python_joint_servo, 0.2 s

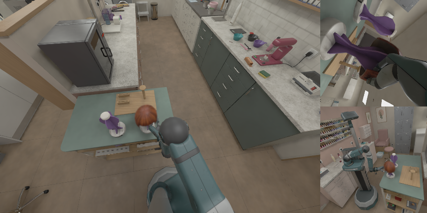R joints -88 65 121 -100 -70, 101 555 173, 59 79 -16, -74 61 30, 1, tips 16 37 124, 21 52 125, 5 54 125. Torso joints 773. Base. Head 63 57. Camera -28 235 891, 25 48 -84, 89 -46 0
arm.servo_j([-1.544, 1.141, 2.113, -1.739, -1.228])
arm.gripper.move(0.001)
arm.move_thumb(0.016, 0.037, 0.124)
arm.move_index(0.021, 0.052, 0.125)
arm.move_middle(0.005, 0.054, 0.125)
torso.move(0.773)
base.move(0.000, 0.000, 0.000)
head.move(1.098, 1.001)

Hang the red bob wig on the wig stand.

arm.servo_j([-1.543, 1.119, 2.118, -1.667, -1.260])
arm.gripper.move(0.000)
arm.move_thumb(0.021, 0.053, 0.118)
arm.move_index(0.020, 0.044, 0.122)
arm.move_middle(0.005, 0.046, 0.121)
